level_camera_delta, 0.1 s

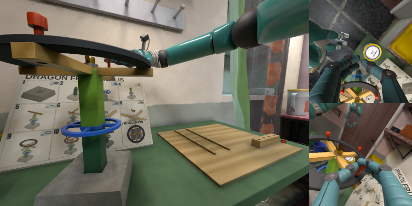R -132 -100 367, -73 17 -66, -64 -50 58, 1, tips 0 -10 145, 12 1 143, -12 15 147. L -297 -143 22, 0 100 0, -83 0 56, 3, tips 0 11 145, 12 -9 146, -12 -9 146. Base. Head -40 6. Camera 229, 0 11 99, 100 0 0

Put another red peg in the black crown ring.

R498502501500500500499t500508497i500500500m500488495 L500500500t500500500i500501500m500499500 B500500500
